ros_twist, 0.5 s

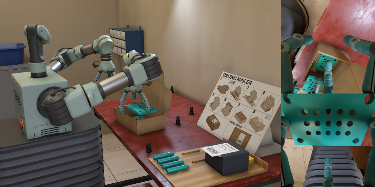R 457 30 119, -1 0 -100, -50 -87 1, 140, tips 0 -85 145, 73 43 145, -56 32 152. L 440 311 170, 0 0 -100, 55 83 0, 67, tips 0 41 144, 36 -20 144, -36 -20 144. Base. Camera -209 -1326 604, 44 86 -26, 88 -47 -3

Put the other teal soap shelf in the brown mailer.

right_twist: {linear: {x: 0.051, y: 0.102, z: -0.083}, angular: {x: -0.01, y: -0.01, z: 0.04}}
right_gripper: {position: 0.124}
right_thumb: {thumb_x: 0.000, thumb_y: -0.002, thumb_z: -0.001}
right_index: {index_x: 0.007, index_y: 0.003, index_z: -0.001}
right_middle: {middle_x: -0.005, middle_y: 0.004, middle_z: -0.002}
left_twist: {linear: {x: 0.000, y: 0.000, z: 0.000}, angular: {x: 0.00, y: 0.00, z: 0.00}}
left_gripper: {position: 0.067}
left_thumb: {thumb_x: 0.000, thumb_y: 0.000, thumb_z: 0.000}
left_index: {index_x: 0.000, index_y: 0.000, index_z: 0.000}
left_middle: {middle_x: 0.000, middle_y: 0.000, middle_z: 0.000}
cmd_vel: {linear: {x: 0.000, y: 0.000}, angular: {z: 0.000}}
